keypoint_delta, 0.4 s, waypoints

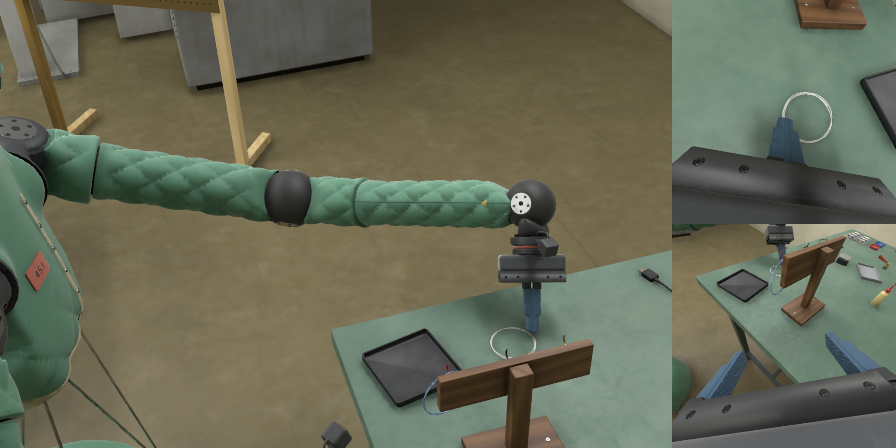R -10 929 689, 50 58 65, 87 -32 -38, 110. L 261 1055 1098, -5 78 -63, -100 0 8, 0. Camera 1074, -5 59 80, 100 8 0

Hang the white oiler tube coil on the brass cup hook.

R500500500500500500500500500 L498486496503503502503502501
